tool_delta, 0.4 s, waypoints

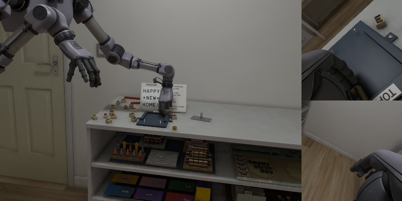R -223 213 1017, 0 100 0, 91 0 -42, 96, tips 15 -12 123, 26 105 124, 5 106 125, -16 106 122, -40 102 103. L 93 517 1692, 9 97 23, 23 -24 94, 36, tips 15 -20 125, 23 -73 125, 5 -70 126, -12 -42 56, -28 -39 51. Base. Camera 558, 1 26 97, 100 -4 0

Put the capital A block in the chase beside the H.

R500500500 L546519475501492537503t500501500i500499501m500496500r500502509l500502507 B500500500
